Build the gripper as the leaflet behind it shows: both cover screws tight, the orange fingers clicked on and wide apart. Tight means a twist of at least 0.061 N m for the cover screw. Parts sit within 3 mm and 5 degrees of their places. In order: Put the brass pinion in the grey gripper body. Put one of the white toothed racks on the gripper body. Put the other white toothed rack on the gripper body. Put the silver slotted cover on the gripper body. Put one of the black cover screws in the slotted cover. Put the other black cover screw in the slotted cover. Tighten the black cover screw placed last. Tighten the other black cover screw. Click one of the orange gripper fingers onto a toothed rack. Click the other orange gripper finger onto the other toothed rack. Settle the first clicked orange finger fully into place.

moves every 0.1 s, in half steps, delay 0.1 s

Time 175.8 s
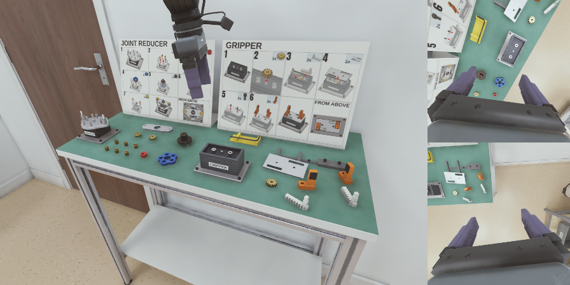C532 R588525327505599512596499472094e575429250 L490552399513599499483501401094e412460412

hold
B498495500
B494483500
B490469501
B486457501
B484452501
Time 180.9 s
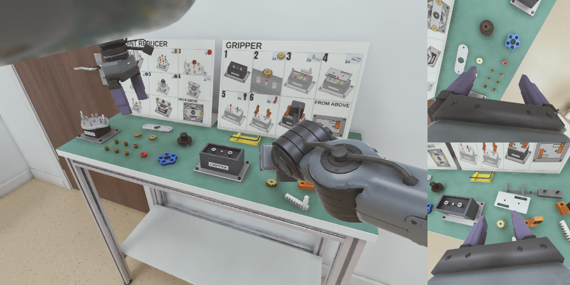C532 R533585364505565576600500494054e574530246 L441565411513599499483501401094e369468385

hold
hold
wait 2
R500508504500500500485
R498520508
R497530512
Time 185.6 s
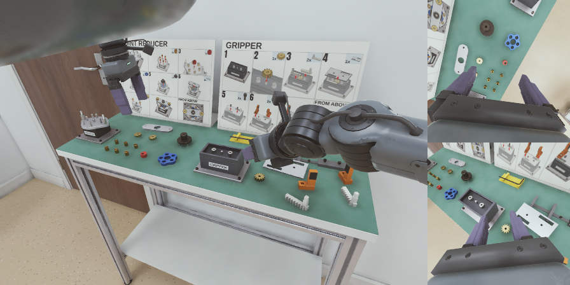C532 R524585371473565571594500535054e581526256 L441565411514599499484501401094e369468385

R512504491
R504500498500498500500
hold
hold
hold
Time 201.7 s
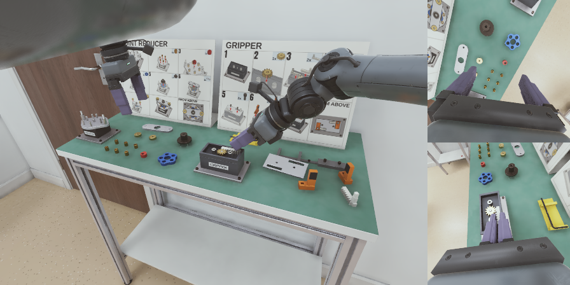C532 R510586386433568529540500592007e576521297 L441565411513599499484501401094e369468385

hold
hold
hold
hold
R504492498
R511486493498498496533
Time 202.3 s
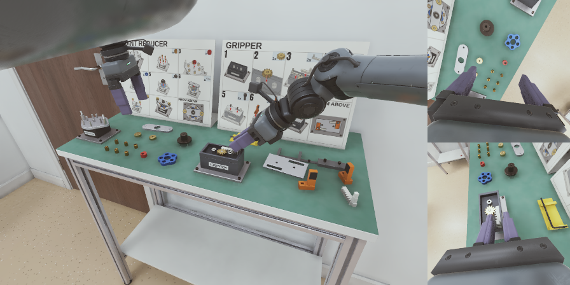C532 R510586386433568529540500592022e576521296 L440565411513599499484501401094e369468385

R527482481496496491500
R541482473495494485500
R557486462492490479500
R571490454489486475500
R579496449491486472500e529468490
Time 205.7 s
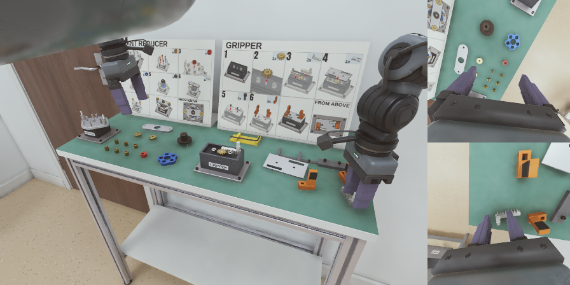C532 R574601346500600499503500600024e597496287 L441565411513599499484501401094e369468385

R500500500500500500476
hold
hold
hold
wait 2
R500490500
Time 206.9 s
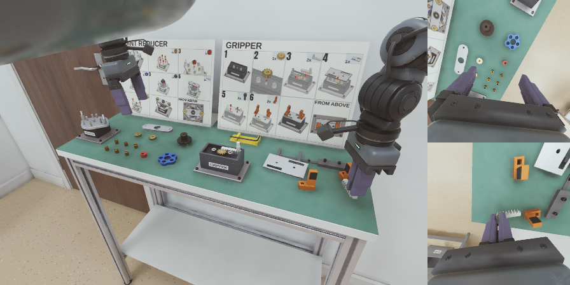C532 R572593347500600500507500600008e598493286 L441565411513599499484501401094e369468385

R458466519500526500500e495484532
R452474523500532500500e491482543
R448478525500536500500e487482546
R446480524500536500500e484478551
R446482524500534500500e482480550
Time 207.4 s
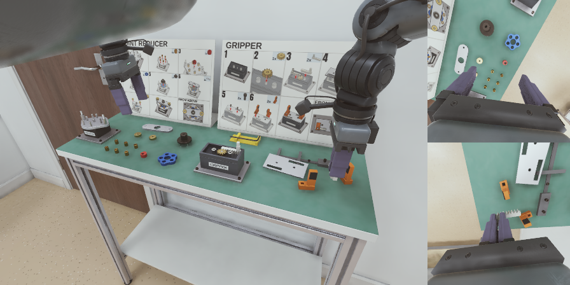C532 R561585352501600500532500595008e597489294 L441565411513599499484501401094e369468385

R446486524500534500500e477486551
R446488524500536500500e476486549
R448490525499536502500e473486549
R448490525500536500500e472484548
R448490525500536500500e470484547
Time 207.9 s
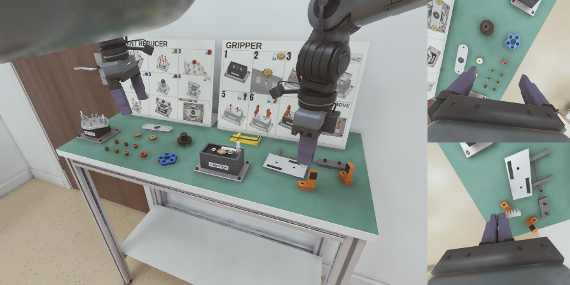C532 R546581359500600500562500578008e590485308 L441565411513599499484501401094e369468385

R446492524500536500500e469484544
R446494524500536500500e467494541
R445494526500536500500e464490541
R446494524500536500500e462490540
R448494525500536500500e460500537
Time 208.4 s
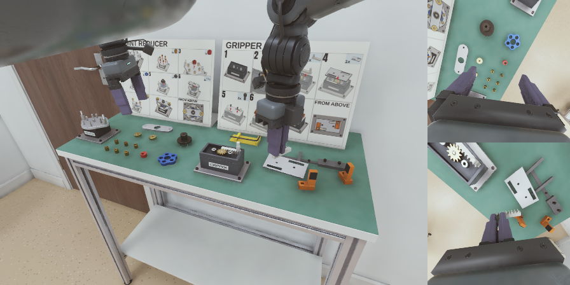C532 R530579366500600500587500549008e578481323 L441565411513599499484501401094e369468385

R448496525500536500500e460506532
R446498524502534501500e455496536
R446500524501534498500e454492535
R448500525501536498500e450504533
R446500524500536500500e454510526
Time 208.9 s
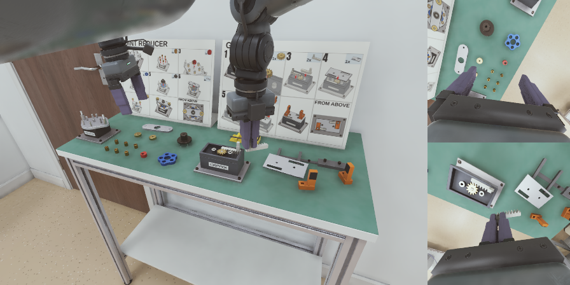C532 R516578373501600500598500520008e568481331 L441565411513599499484501401094e369468385

R446502524502536501500e450498529
R448504525500536500500e446496528
R448508525500534500500e447508522
R447510522500534500500
R450512522502532501500
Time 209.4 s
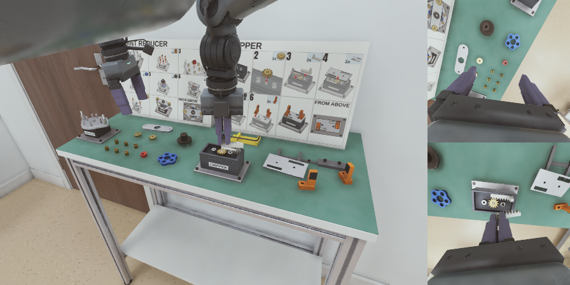C532 R500580380500600499598499482008e551483339 L441565411513599499484501401094e369468385

R456512520502530501500
R468508516500524500500
R477506512500516500500
R487504506501508498500
hold
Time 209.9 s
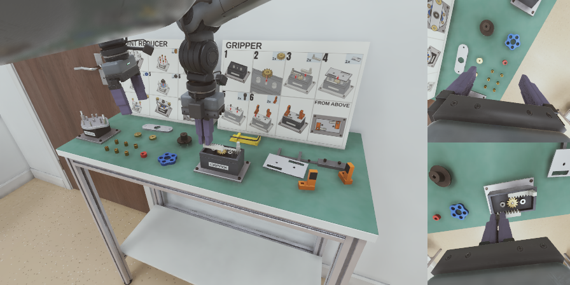C532 R491582384500600500592500461008e543486341 L440565411513599499484501401094e369468385

hold
hold
hold
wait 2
R502504501499500502500
R502508501
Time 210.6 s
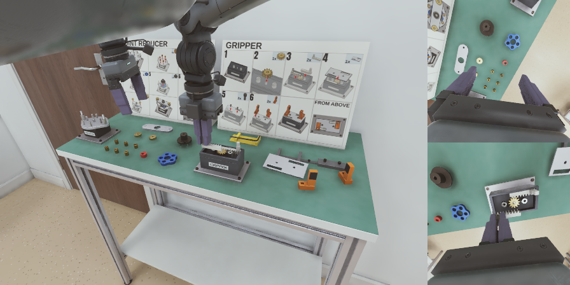C532 R490582384501600500592499460008e542486341 L441565411513599499484501401094e369468385

R503510499
R500514500
R500516500
R498514499
R500512500
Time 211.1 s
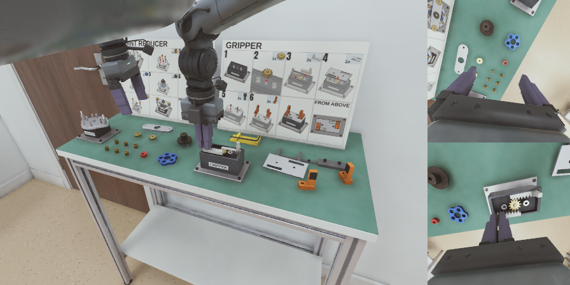C532 R491586384500600499592500460008e541488341 L441565411513599499484501401094e369468385

R500508500
hold
hold
R502498501
R502488501
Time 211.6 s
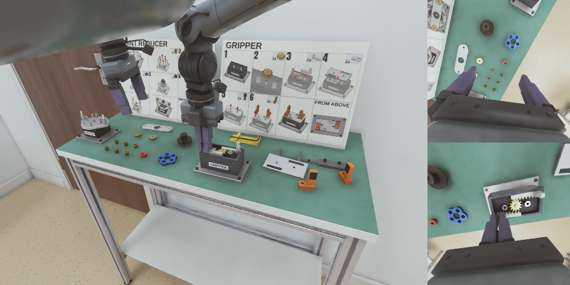C532 R490587384500600500592500460008e541489341 L441565411513599499484501401094e369468385

R500480500
R500478500
R500482500
R500486500
R500492500
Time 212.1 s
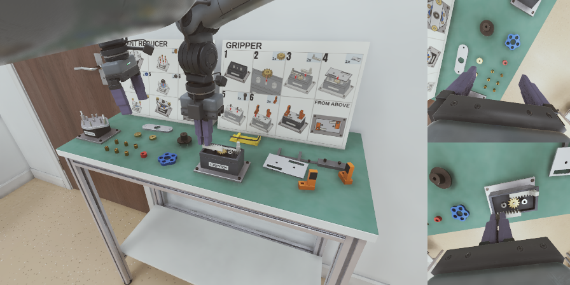C532 R491582384500600500592500460008e542486341 L441565411513599499484501401094e369468385

hold
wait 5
R498504499
R498508499502500501500
R500512500
R501516498500498500500
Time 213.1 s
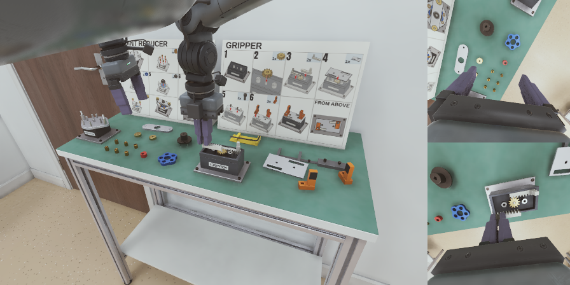C532 R490583384500600500592501460008e543487341 L441565411513599499484501401094e369468385

R498518499
R498516499
R500512500
R502508501
hold
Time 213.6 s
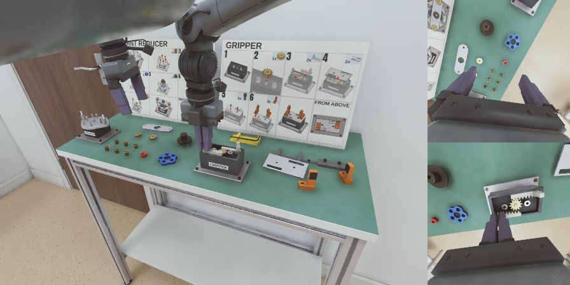C532 R490587384500600500592500461008e541489341 L441565411513599499484501401094e369468385

R500502500
hold
hold
R500502500
R498504499
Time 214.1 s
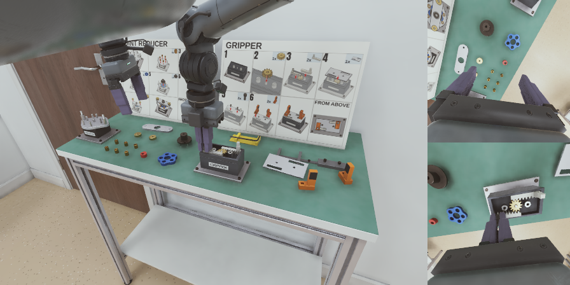C532 R490588384500600500592500461008e541489341 L441565411513599499484501401094e369468385

R498506499
R500506500
R500504500
hold
hold
R500500500500500500514
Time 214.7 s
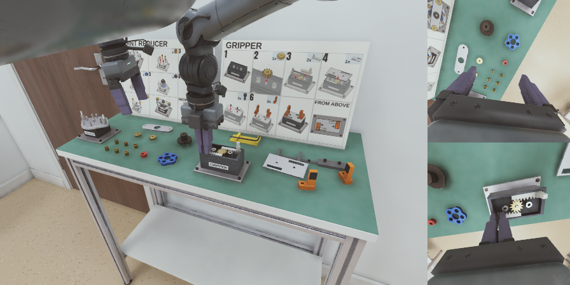C532 R490589384500600500592500461008e541490341 L441565411513599499484501401094e369468385

hold
hold
hold
hold
hold
R500490500
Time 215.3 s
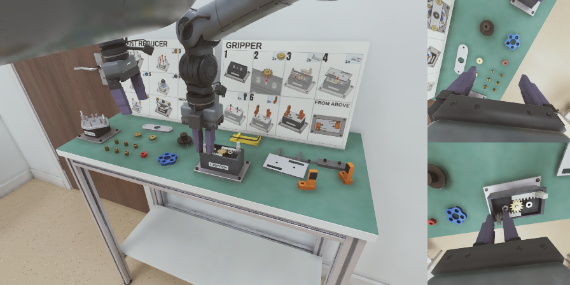C532 R490589384500600500592500461022e541490341 L441565411513599499484501401094e369468385

R500476500
R504466500500498500500
R509464501503494499540
R519466500504486498540
R527472497505480496540
